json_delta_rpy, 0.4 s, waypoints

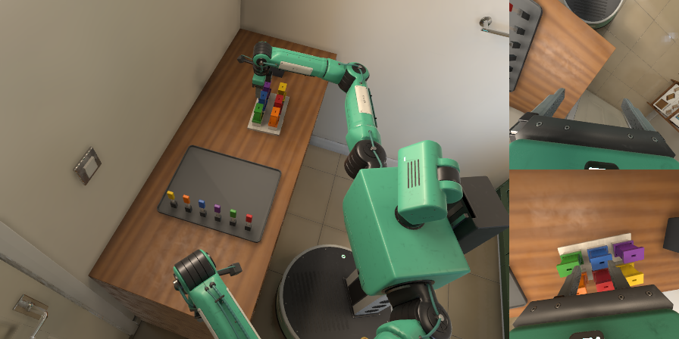R 354 -751 978, -4 -11 -99, -34 -93 11, 52. L 618 117 1092, 0 0 -100, 0 100 0, 110. Base. Camera 558 349 2052, -11 -54 -84, -99 11 6

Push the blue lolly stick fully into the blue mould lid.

{"right": {"position": {"x": 48.4, "y": 92.4, "z": 2.5}, "rotation": {"roll": 1.3, "pitch": -0.4, "yaw": -0.9}, "grip": 0.48}, "left": {"position": {"x": -0.2, "y": -0.1, "z": -0.2}}}
